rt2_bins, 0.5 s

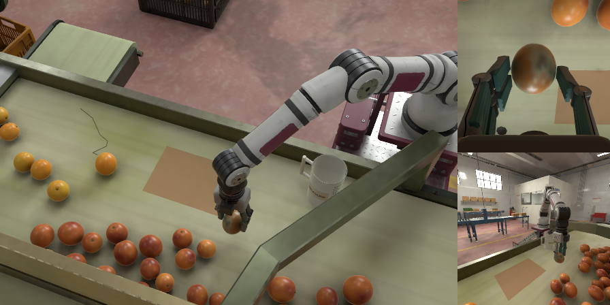R 755 -443 116, 1 2 -100, -1 -100 -2, 59. Camera 1336 -220 1341, -52 -21 -83, -35 93 -1

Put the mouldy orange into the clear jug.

0 92 160 203 142 128 129 136
